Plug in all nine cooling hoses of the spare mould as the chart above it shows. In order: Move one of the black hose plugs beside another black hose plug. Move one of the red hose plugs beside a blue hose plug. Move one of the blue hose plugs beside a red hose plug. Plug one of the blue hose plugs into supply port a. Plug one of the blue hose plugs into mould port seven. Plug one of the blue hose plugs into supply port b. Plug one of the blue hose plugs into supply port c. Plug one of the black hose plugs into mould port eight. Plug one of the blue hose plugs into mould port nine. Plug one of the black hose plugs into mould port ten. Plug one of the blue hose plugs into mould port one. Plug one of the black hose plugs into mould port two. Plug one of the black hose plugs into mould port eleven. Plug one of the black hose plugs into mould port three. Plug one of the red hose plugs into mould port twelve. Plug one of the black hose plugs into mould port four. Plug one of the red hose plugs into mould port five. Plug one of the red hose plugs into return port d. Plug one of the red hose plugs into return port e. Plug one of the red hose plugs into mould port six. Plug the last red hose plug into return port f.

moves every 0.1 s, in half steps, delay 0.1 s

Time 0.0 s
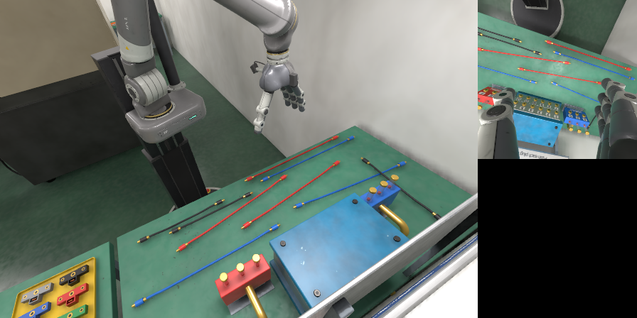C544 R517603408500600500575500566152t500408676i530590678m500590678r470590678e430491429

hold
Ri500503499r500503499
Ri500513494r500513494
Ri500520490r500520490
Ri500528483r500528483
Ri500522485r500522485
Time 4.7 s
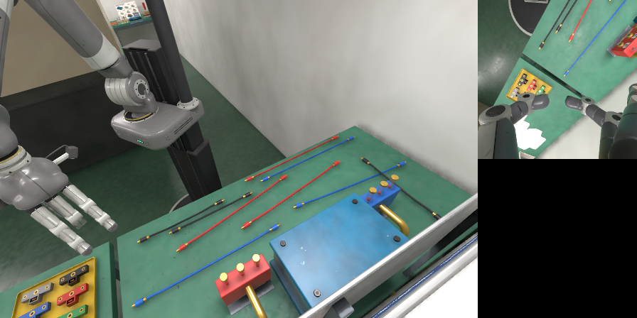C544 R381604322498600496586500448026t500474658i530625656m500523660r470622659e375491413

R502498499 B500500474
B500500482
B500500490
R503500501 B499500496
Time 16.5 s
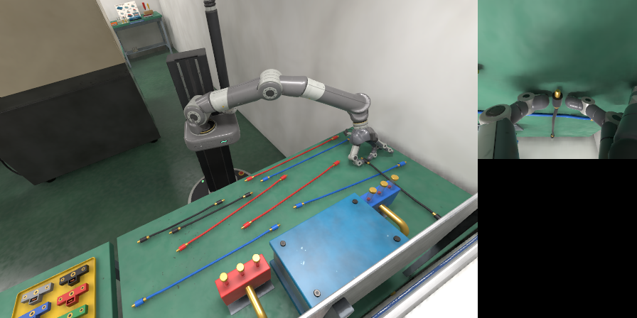C544 R625701436521589460591497541026t500474658i530628654m500523660r470622659e518609472

R499512504m500495500
Rt500503500m500495500r500503497
Rt500503500m500495500
Rt500503500m500495500
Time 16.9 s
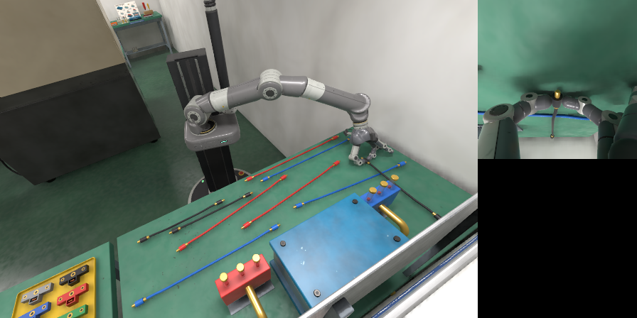C544 R625701436521589460591497541016t500479658i530628654m500518660r470621660e518609471

R499510503495500506500t500501498i500496504m500495497r500503497
Rt500508495i500493506m500485490r500500499
Rt500514491m500475483r500497503
Rt500516491i500492507m500474483r500494505
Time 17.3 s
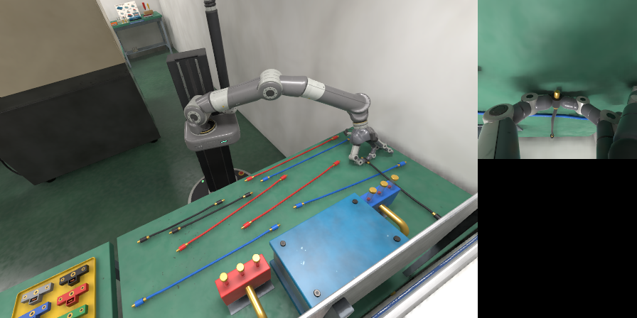C544 R626701436521589460591497541011t500480657i530627655m500515659r470619662e518609472

Rt500517491m500474484r500494505
R495510497r500493505
Rt500518490m500473483r500494504
R496510499m500473482r500496503
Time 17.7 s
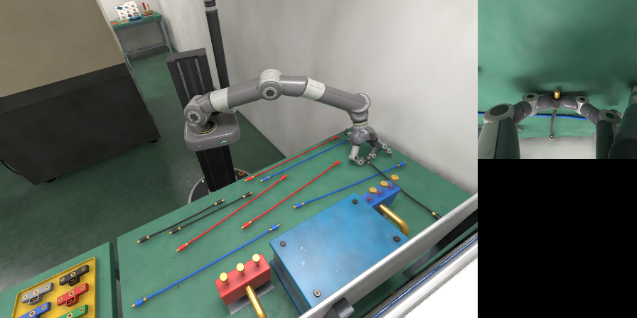C544 R626701436521589460591497541010t500481657i530627655m500514659r470611668e518608472

Rt500517490r500495503
R496506499
R496486499r500498501
R496460499r500497501
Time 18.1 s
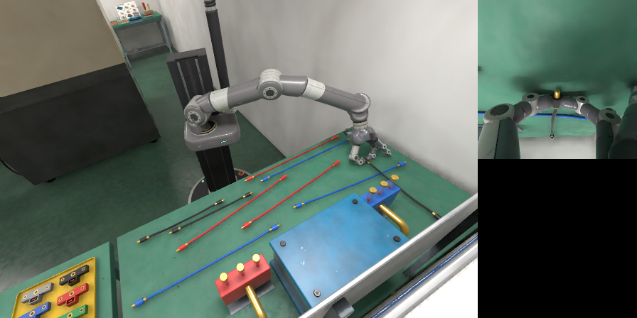C544 R626701436521589460591497541010t500481657i530627655m500514660r470605672e518608472

R492434501497500505500i500493506r500497502
R488416502501502504500t500514492i500492506m500477486r500495503
R481402500506504505500t500511494i500492506m500482490r500494503
R477392499508504506500t500512493i500492506m500480488r500498501
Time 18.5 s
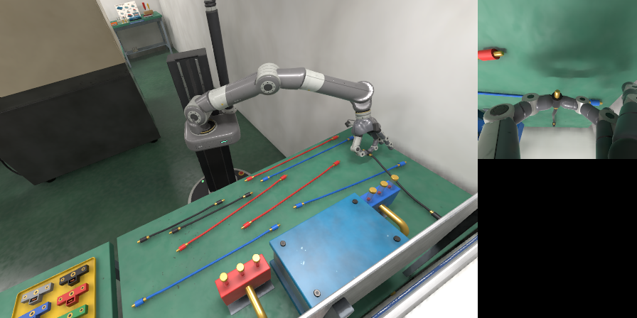C544 R624686437518590460592499540010t500481657i530616664m500514660r470602674e516602473

R473384500508504506500t500514492i500492505m500477486r500499500
R471380501510504505500t500515491i500492505m500475484r500499500
R471380501510504505500t500517490i500492505m500473482
R468380500508506504500i500492505r500497501
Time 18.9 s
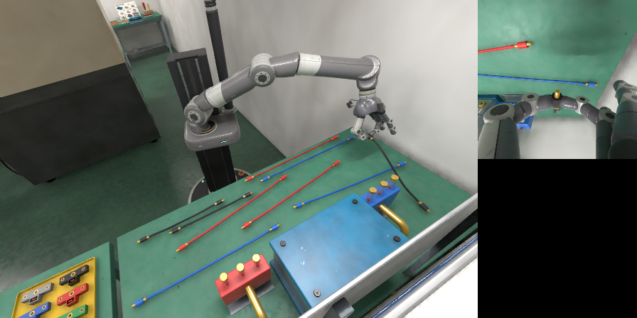C544 R618660437514593466592500538010t500481657i530607670m500514660r470598675e510592472

R462384499508506504500i500492504r500497501
R453386498506508505500r500497501
R446390494503510503500
R437396493501512502500i500496501
